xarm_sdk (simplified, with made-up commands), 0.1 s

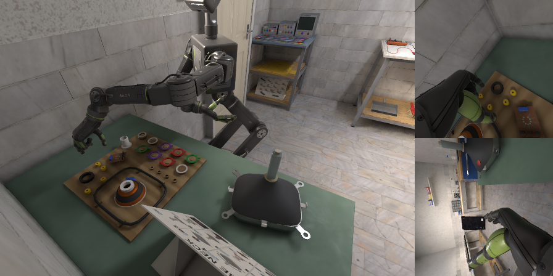R 14 257 173, -93 11 34, -12 80 -59, 96, tips 15 -12 123, 21 106 124, 4 106 125, -13 107 122, -28 104 102. L 636 348 152, 0 0 -100, -95 -31 1, 46, tips 15 -4 125, 15 -86 125, 6 -43 74, -10 -40 66, -21 -39 60. Base. Camera 346 1046 650, -21 -76 -62, -96 28 -3
right.set_servo_cartesian([14.4, 257.0, 173.0, -60.2, -47.0, 60.8])
right.set_gripper_position(850)
right.move_thumb(15.0, -12.0, 123.1)
right.move_index(21.1, 105.7, 124.2)
right.move_middle(4.0, 106.3, 125.3)
right.move_ring(-12.5, 106.7, 121.6)
right.move_little(-28.1, 104.4, 102.2)
left.set_servo_cartesian([635.7, 348.4, 152.1, 179.7, -0.2, -72.1])
left.set_gripper_position(407)
left.move_thumb(15.2, -3.6, 124.8)
left.move_index(15.5, -85.7, 125.3)
left.move_middle(6.2, -43.4, 74.3)
left.move_ring(-9.8, -40.1, 66.2)
left.move_little(-21.5, -39.0, 59.8)
base.move(0.0, 0.0, 0.0)

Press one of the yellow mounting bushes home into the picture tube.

right.set_servo_cartesian([14.6, 256.5, 173.1, -60.2, -47.1, 60.8])
left.set_servo_cartesian([640.2, 343.9, 117.1, 179.9, -0.3, -84.6])
left.set_gripper_position(322)
left.move_thumb(15.2, -11.2, 124.3)
left.move_index(15.4, -82.2, 125.2)
left.move_middle(6.0, -43.1, 74.9)
left.move_ring(-9.8, -40.4, 66.1)
left.move_little(-21.3, -39.0, 59.8)
base.move(-0.2, -0.1, 0.0)
